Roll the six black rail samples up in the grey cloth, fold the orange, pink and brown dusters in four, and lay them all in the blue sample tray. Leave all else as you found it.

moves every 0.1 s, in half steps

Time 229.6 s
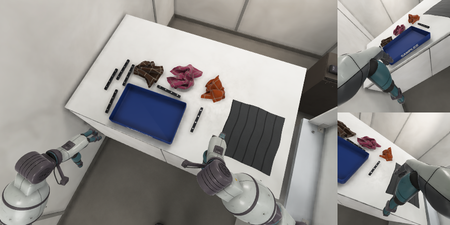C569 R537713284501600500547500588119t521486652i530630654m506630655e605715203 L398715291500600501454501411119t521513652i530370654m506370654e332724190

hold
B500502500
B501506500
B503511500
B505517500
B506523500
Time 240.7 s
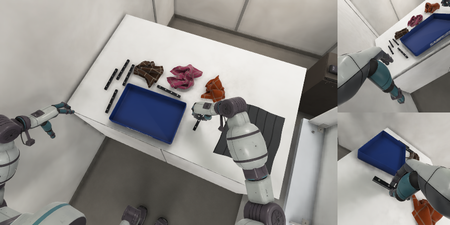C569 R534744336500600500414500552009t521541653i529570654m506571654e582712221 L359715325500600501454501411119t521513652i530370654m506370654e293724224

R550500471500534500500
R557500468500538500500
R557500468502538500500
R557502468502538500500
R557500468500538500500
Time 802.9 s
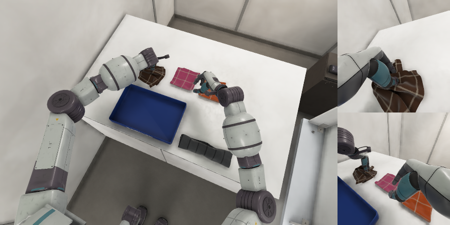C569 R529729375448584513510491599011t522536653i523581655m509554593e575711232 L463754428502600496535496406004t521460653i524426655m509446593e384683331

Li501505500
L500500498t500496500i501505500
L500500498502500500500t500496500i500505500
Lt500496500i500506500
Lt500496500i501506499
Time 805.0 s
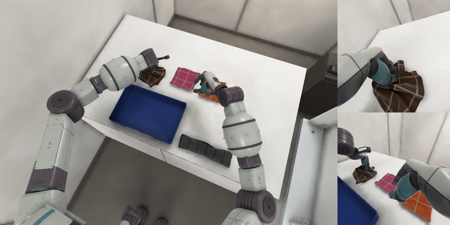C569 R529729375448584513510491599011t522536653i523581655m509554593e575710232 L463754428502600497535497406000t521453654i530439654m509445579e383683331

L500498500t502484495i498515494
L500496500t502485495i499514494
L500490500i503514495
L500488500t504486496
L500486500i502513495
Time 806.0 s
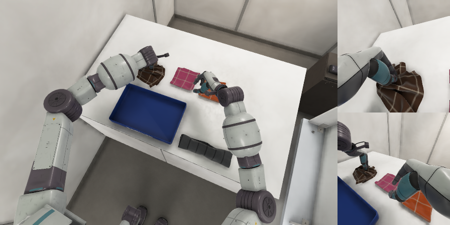C569 R529729375448584513510491599011t522536653i523581655m509554593e575711232 L463748428502600498534498406000t518453653i525438654m509444578e381681331

L499472496502502498500i502512495
L499472496502504498500
L498472498
L500470498502502498500
L501472496503502496500
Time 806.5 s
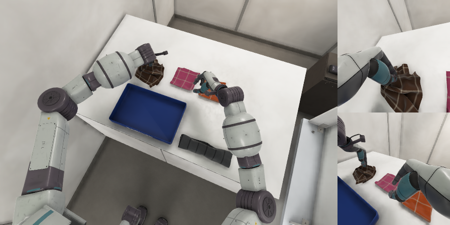C569 R529729375448584513510491599011t522536653i523581655m509554593e575711232 L463740427503600500532499405000t518452653i525437654m509444578e378677331

L499474496503504496500
L499478496
L498482498
hold
L502496500
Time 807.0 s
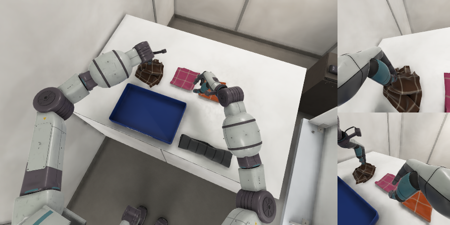C569 R529729375448584513510491599011t522536653i523581655m509554593e575711232 L463735426505600502530500405000t518452653i525437654m509444578e375675331

hold
hold
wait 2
R502496498 L500492498502502498500
R505494495t500499500i500501500 L499480496
R510488492 L497466495501504496500
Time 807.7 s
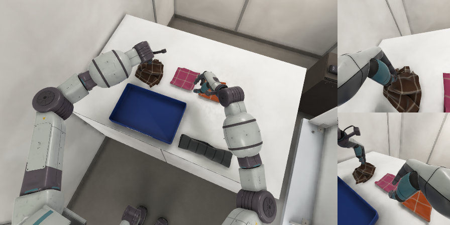C569 R530729375448584513510491599011t522536653i523581655m509554593e575710231 L463733426506600502529501404000t518452653i525437654m509444578e374675331

R512486490 L497458493e484478499
R514484488 L497454493501504496500e482476499
R514484488 L499452492501504496500e484476499
R514482488500500502500 L498452491501504496500
R512484490 L498452491501504496500
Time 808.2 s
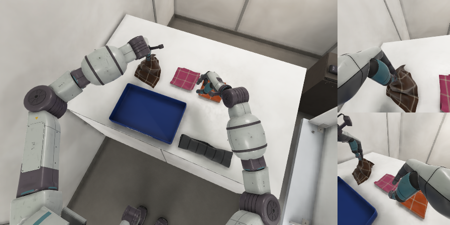C569 R533725372448584513510491599013t521535654i523582655m509554593e577709229 L463722424509600503526500403000t518452653i525437654m509444578e369670330

R512484490 L495454493501504496500
R512482490 L497456493501504496500
R514482488 L499454492501504496500
R517482487500498502500 L502452490501504496500
R519480485 L502450488501506496500
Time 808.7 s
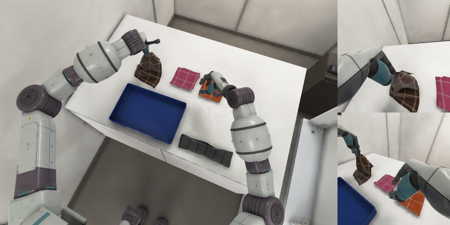C569 R536720369447584513510491599013t521535654i523582655m509554593e580708227 L463710422513599504523501403000t518452653i525437654m509444578e365667329

R521478484500500502500 L502450488501506496500e483478495
R524474480500500502500 L505446487503506494500e486476497
R526474478 L507442483505506495500e488480498
R531472477500500502500 L510440481505508495500e488482498
R533470478499500504500 L509442483505508497500e487480495
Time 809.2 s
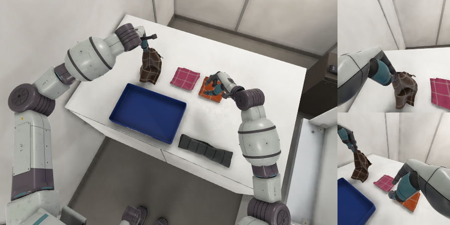C569 R542714364446583513510491599013t521535654i523582655m509554593e584705223 L464696418517598506517503402000t518452653i525437654m509444578e362662328

R533470476 L507444483503508496500
R533470478 L510442481503506494500
R531472477502500502500 L510442481505506495500
R531470475501500504500e518488477 L512442482505508495500
R531470475e518484479 L516446479505508495500
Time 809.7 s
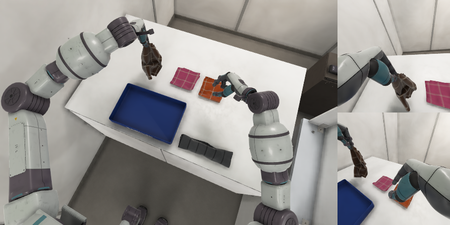C569 R550706358444581514511491599013t521535654i523582655m509554593e588703217 L467681414521597509511507401000t518452653i525437654m509444578e359658328

R533470476e518484481 L521448473503508494500
R531470475500500502500e516488481 L530456469503510496500
R527472476499500504500e513490482 L535464466503510496500
R519480485 L525478476
L510490490
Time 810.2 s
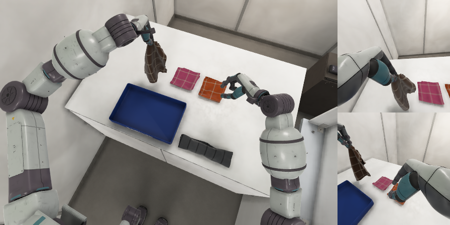C569 R557699352442580514511491599013t521535654i523582655m509554593e592700212 L473671407525596510504510401000t518452653i525437654m509444578e360655328

hold
hold
hold
hold
L502500498
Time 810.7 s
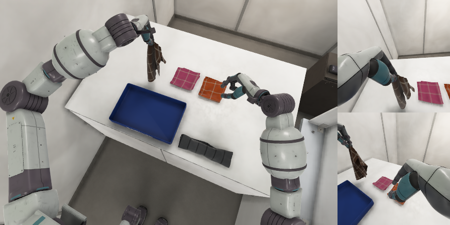C569 R557699352442580513511491599013t521535654i523582655m509554593e592700213 L474671406525596510504509401000t518452653i525437654m509444578e360655328

L502500498
hold
hold
hold
hold
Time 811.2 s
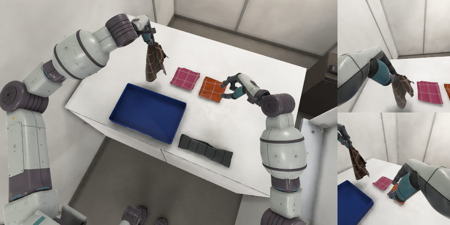C569 R557699352442580513511491599013t521535654i523582655m509554593e592700213 L474671406525596510504509401000t518452653i525437654m509444578e360655328

hold
hold
R510492492 L519492483500504498500e504492501
R517482483500502502500 L541484467501508496500e510488502
R523474476 L553478455501510496500
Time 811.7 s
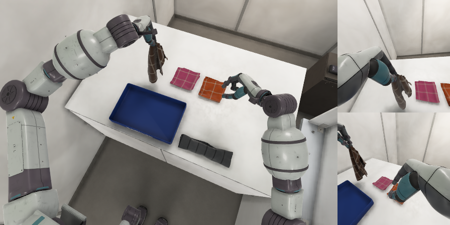C569 R559697351442580513511492599013t521535654i523582655m509554593e592699211 L478669403527596510502510400000t518452653i525437654m509444578e361653328

R523476474502502502500 L553480453501510496500
R522476478 L553482455501510496500
R520476479500502502500 L552484459501510496500
R520478481 L552486459501510496500e527494507
R518482481500502502500 L552488459501510496500e527492507
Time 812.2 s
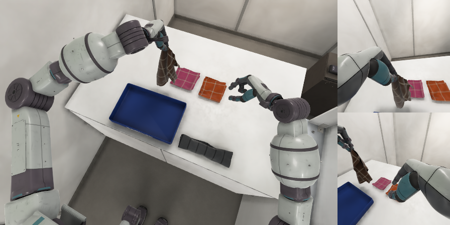C569 R564691345441579515513491599013t521535654i523582655m509554593e595697206 L491665392531595508493511401000t518452653i525437654m509444578e367653330

R513484486e508494489 L551488457499510496500e526492505
R508486487 L550490458498508498500
R506484491502500502500 L548494462499506496500
R503496492 L545506464498506498500
R503494496500502502500 L547504466498506498500
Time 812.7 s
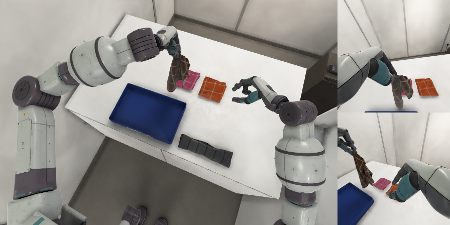C569 R566688342440578516514491599013t521535654i523582655m509554593e597696204 L504663381534594505487510401000t518452653i525438654m509444578e374652331

R503492496500502502500 L547500464498506498500e529498505
R501492494500502502500e503498494 L550502460499506496500e530496503
R503492494 L548500462499506496500e530494503
R503488494502502502500 L548498462499506496500
R501498494 L546506462498506498500
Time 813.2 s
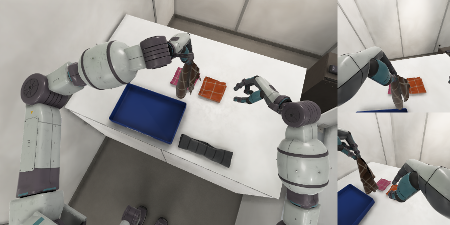C569 R567686341439577517516491598013t521535654i523582655m509554593e597695202 L516663372536593502482510402000t518452653i525438654m509444578e382651332

R501494494 L549504464498506498500
R503490496 L547502464498506498500
R503494496500502502500 L538502470498504498500
R501496496 L527500476500504498500
L514500488500502498500
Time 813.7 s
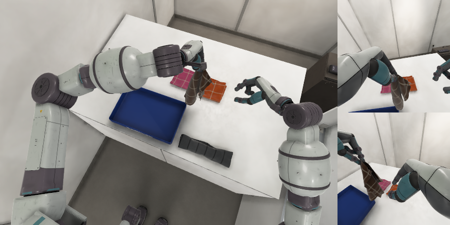C569 R567684339438576518517491598013t521535654i523582655m509554593e598695201 L527664363538592500478509403000t517452653i525438654m509444578e390653333

Li502512496
hold
hold
hold
Li502511496
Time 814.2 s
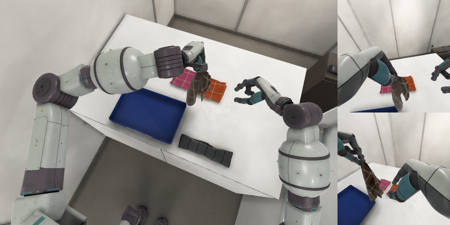C569 R567684339438576518517491598013t521535654i523582655m509554593e598695201 L528664363539592500478509403000t517453653i526439654m509444578e390653333

hold
hold
hold
hold
hold
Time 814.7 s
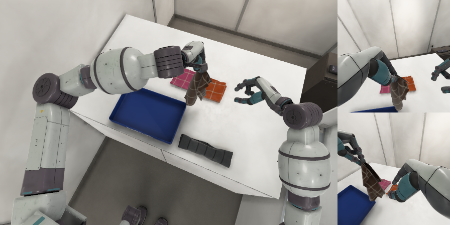C569 R567684339438576518517491598013t521535654i523582655m509554593e598695201 L528664363539592500478509403000t518453653i526439654m509444578e390653333

hold
hold
hold
hold
hold
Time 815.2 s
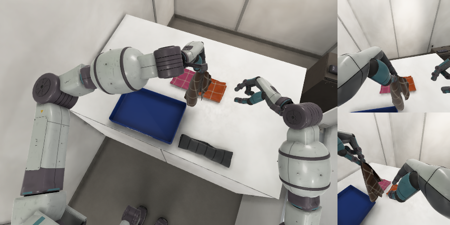C569 R567684339438576518517491598013t521535654i523582655m509554593e598695201 L528664363539592500478509403000t518453653i526439654m509444578e390653333

hold
hold
hold
hold
hold
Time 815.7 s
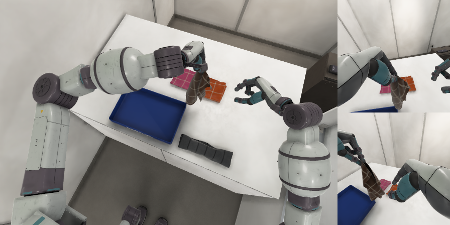C569 R567684339438576518517491598013t521535654i523582655m509554593e598695201 L528664363539592500478509403000t518453653i526439654m509444578e390653333

hold
hold
hold
hold
hold
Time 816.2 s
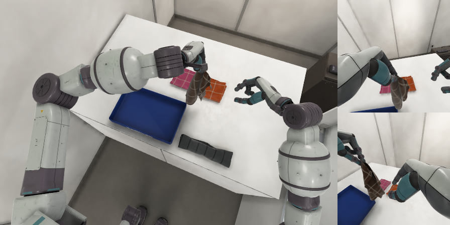C569 R567684339438576518517491598013t521535654i523582655m509554593e598695201 L528664363539592500478509403000t518453653i526439654m509444578e390653333

hold
hold
hold
hold
hold
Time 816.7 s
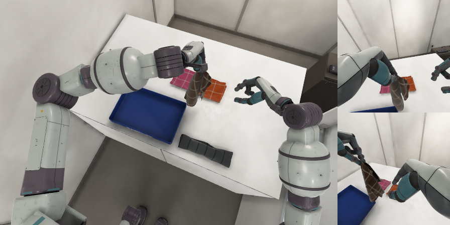C569 R567684339438576518517491598013t521535654i523582655m509554593e598695201 L528664363539592500478509403000t518453653i526439654m509444578e390653333

hold
hold
hold
hold
hold
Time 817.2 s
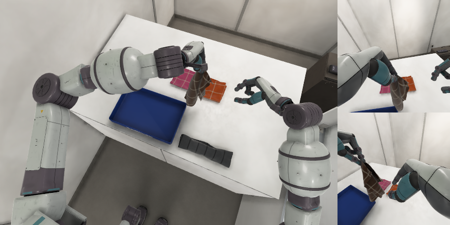C569 R567684339438576518517491598013t521535654i523582655m509554593e598695201 L528664363539592500478509403000t518453653i526439654m509444578e390653333

hold
hold
hold
hold
hold
